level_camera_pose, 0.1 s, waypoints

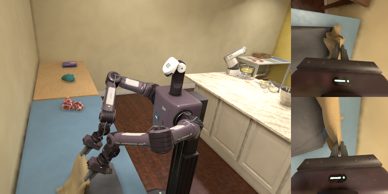R -307 858 959, -57 79 -23, -73 -61 -30, 8. L -234 858 777, -57 79 -23, -73 -61 -30, 7. Base. Camera 1846, 3 42 91, 100 -8 0
R423714490443579477427439470008 L441715444443579477427439470007 B500500500

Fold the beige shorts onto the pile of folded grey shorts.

R424715490443579477427439470004 L442715444444579477426439470006
